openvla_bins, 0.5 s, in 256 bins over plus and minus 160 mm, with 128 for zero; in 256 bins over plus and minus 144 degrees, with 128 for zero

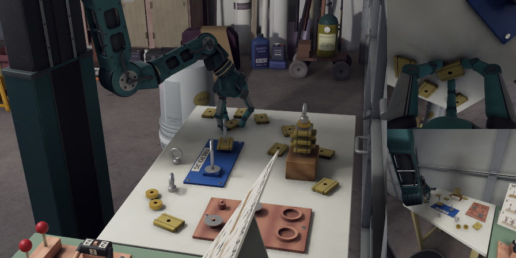R 111 -19 1546, 6 91 42, -99 -1 15, 47, tips 0 -30 152, 28 16 152, -29 17 152. Base. Camera 647, -5 -91 -42

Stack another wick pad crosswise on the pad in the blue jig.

118 97 73 129 139 133 75 128 128 128 128 128 128 128 128 128 128 128 128
